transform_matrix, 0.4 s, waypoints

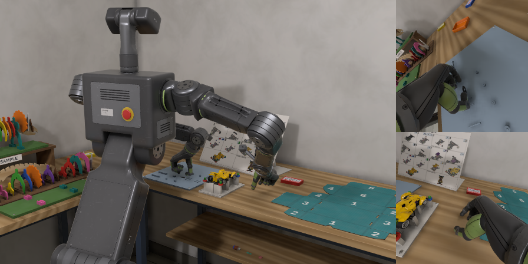R 333 -375 47, 27 44 -85, 95 -29 15, 17, tips 15 24 124, 15 70 125, 7 44 74, -10 40 66, -21 39 60. L 402 -5 9, 1 -1 -100, -16 -99 0, 17, tips 17 -25 106, 18 -70 108, 6 -44 74, -10 -40 67, -21 -39 60. Base. Camera -1294 -907 664, 87 43 -23, 44 -90 0
right matrix: 0.179 0.946 0.272 0.333 0.850 -0.287 0.442 -0.375 0.496 0.152 -0.855 0.047; gripper: 0.017; thumb: 0.015 0.024 0.124; index: 0.015 0.070 0.125; middle: 0.007 0.044 0.074; ring: -0.010 0.040 0.066; little: -0.021 0.039 0.060
left matrix: 0.986 -0.165 0.011 0.402 -0.165 -0.986 -0.006 -0.005 0.012 0.004 -1.000 0.009; gripper: 0.017; thumb: 0.017 -0.025 0.106; index: 0.018 -0.070 0.108; middle: 0.006 -0.044 0.074; ring: -0.010 -0.040 0.067; little: -0.021 -0.039 0.060
base: 0.000 0.000 0.000

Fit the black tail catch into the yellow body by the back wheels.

right matrix: 0.173 0.948 0.267 0.333 0.852 -0.280 0.442 -0.376 0.494 0.151 -0.856 0.048; gripper: 0.018; middle: 0.006 0.043 0.073; little: -0.021 0.039 0.059
left matrix: 0.989 -0.145 -0.003 0.400 -0.145 -0.989 0.004 -0.005 -0.004 -0.003 -1.000 0.007; thumb: 0.017 -0.024 0.107; middle: 0.006 -0.043 0.073; ring: -0.010 -0.040 0.066
